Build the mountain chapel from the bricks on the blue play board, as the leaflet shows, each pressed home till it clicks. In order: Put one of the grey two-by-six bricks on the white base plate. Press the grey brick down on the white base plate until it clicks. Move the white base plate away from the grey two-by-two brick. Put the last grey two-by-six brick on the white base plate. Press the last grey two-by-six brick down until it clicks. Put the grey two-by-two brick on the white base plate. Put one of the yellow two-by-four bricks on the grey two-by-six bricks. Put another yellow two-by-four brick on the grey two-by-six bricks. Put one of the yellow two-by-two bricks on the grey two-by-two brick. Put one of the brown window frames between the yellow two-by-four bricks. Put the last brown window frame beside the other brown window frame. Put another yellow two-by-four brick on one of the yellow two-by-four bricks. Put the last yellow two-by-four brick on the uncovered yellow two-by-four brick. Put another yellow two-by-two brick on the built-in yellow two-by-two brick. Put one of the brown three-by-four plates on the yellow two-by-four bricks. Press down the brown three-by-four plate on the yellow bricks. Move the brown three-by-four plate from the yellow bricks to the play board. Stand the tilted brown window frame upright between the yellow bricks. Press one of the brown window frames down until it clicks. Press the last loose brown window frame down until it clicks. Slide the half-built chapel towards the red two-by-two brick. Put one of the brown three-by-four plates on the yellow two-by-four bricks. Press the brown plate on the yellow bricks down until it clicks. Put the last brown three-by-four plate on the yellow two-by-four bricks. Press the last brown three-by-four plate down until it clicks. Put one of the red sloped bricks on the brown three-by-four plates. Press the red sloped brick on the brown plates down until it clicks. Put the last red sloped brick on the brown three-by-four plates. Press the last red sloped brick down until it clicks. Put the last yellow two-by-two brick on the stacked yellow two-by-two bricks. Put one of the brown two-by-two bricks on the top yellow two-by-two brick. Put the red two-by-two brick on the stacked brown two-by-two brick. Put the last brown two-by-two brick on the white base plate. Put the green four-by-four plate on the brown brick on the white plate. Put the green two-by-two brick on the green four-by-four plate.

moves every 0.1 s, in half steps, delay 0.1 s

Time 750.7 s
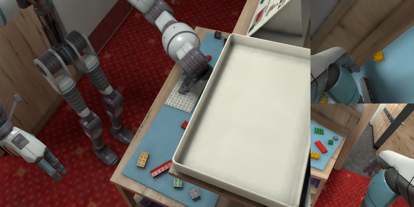C552 R381708363500600500578500438119t521486652i530630654m506630655e248659400 L541748443512596527409500541075t522507654i521377655m509446593e478711548

L490504487535500485500
L491504489534500483500e512482447
L491506489534500483500
L493506490535500485500
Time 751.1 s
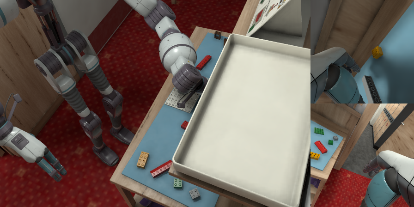C552 R381708363500600500578500438119t521486652i530630654m506630655e248659400 L539748442521586547408500540075t522507654i521377655m509446593e480709539

L495506489531500487500
L498504494520500491500
hold
hold
